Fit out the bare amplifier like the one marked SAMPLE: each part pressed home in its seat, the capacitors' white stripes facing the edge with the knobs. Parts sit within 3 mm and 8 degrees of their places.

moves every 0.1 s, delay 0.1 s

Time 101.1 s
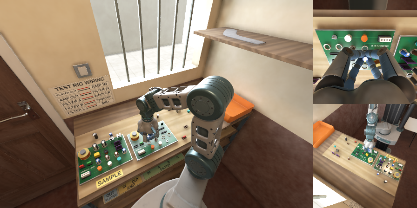C542 R487658355500600500405500530011t500488656i514500657m500518657r484500657e534555315

R501505499500499500500
R502515498500497500500
R503518497500497500500
R502514498500498500500
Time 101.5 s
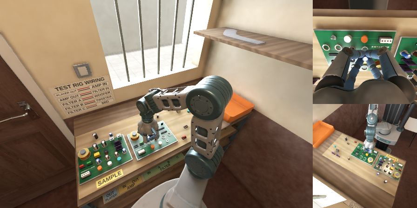C542 R487661355500600500404500528011t500488656i514500657m500518657r484500657e533555316

R501508500
R500507500
R500507500
R500507500
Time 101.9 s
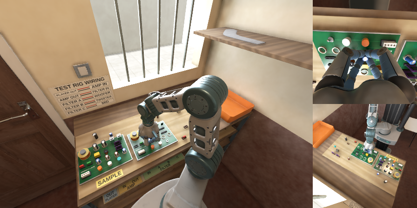C542 R488666355500600500403500526011t500488656i514500657m500518657r484500657e531556317

R500508500
R500509500
R500511500500500500500
hold
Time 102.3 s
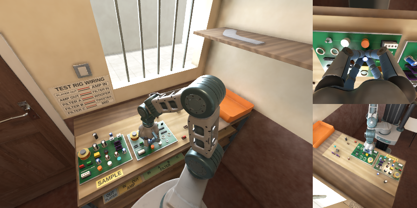C542 R488668355499600501404499526011t500488656i514500656m500518656r484500656e530556319

hold
hold
R500505500t500512494i482500490m500482490r518500490
R499501500t500501500i500500501m500501500r500500501
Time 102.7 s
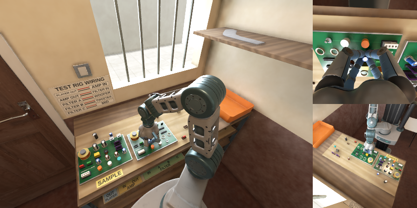C542 R488667355499600501404499526011t500488656i514500656m500518656r484500656e530556318

R499500500t500498500i502500500m500502500r498500500
Rt500496500i504500500m500504500r496500500
Rt500493499i506500499m500505500r495500499
Rt500491500i507500500m500506500r494500500
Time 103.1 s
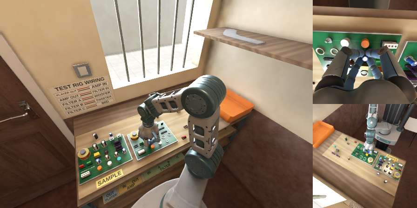C542 R488667355500600501404499526018t500484657i517500657m500521657r481500657e530556318

Rt500494500i505500500m500501500r497500500
Rt500497501i502500501m500498501
hold
R500497500m500499501
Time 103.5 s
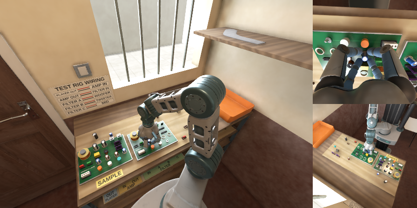C542 R488667355500600501403499526027t500477657i522500657m500523657r477500657e530556318

R500492500
R500487500
R500484500
R500487500
